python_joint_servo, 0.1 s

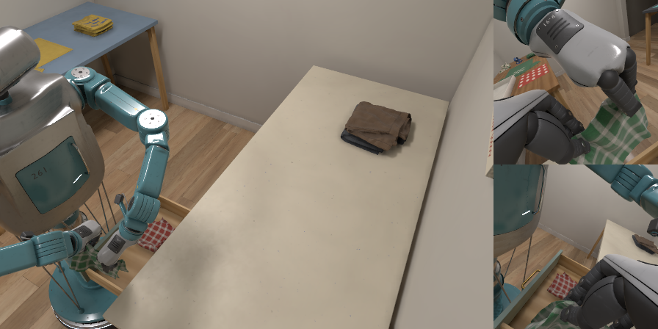R joints 103 46 -110 111 126 -50 -38, 361 -104 966, -30 0 -95, 1 100 0, 1, tips 14 32 125, 21 47 125, 6 49 126. L joints 88 3 -93 64 -61 59 146, 444 -104 938, -30 0 -95, 0 100 0, 0, tips 16 -36 125, 22 -50 125, 4 -46 125. Torso joints 312. Base. Camera 1037 -358 1852, -36 61 -71, 86 51 0
right.servo_j([1.797, 0.801, -1.920, 1.936, 2.204, -0.878, -0.662])
right.gripper.move(0.001)
right.move_thumb(0.014, 0.032, 0.125)
right.move_index(0.021, 0.047, 0.125)
right.move_middle(0.006, 0.049, 0.126)
left.servo_j([1.527, 0.058, -1.629, 1.122, -1.073, 1.034, 2.540])
left.gripper.move(0.000)
left.move_thumb(0.016, -0.036, 0.125)
left.move_index(0.022, -0.050, 0.125)
left.move_middle(0.004, -0.046, 0.125)
torso.move(0.312)
base.move(0.000, 0.000, 0.000)

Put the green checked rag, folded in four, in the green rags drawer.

right.servo_j([1.789, 0.864, -1.916, 1.969, 2.232, -0.923, -0.677])
right.gripper.move(0.000)
right.move_thumb(0.019, 0.066, 0.110)
right.move_index(0.018, 0.027, 0.114)
right.move_middle(0.005, 0.036, 0.119)
left.servo_j([1.514, 0.015, -1.631, 1.102, -1.055, 1.040, 2.573])
left.move_thumb(0.019, -0.069, 0.109)
left.move_index(0.019, -0.030, 0.115)
left.move_middle(0.005, -0.036, 0.119)
